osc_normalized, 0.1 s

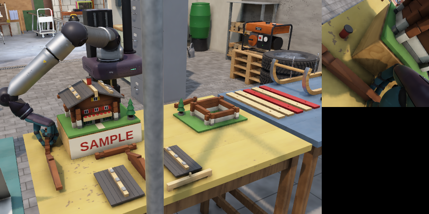R 349 -393 22, 22 -3 -97, 15 99 1, 13, tips 15 32 124, 24 61 126, 6 61 125, -10 40 64, -21 39 58. Base. Camera 1502 -489 616, -81 44 -38, 48 88 0

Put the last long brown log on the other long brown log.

[0.000, -0.001, 0.019, 0.000, 0.000, 0.000, 1.00, 0.000, 0.000, 0.000, 0.000, 0.000, 0.000, 0.000, 0.000, 0.000, 0.000, 0.000, -0.008, 0.005, 0.003, -0.012, 0.000, 0.000, 0.000]
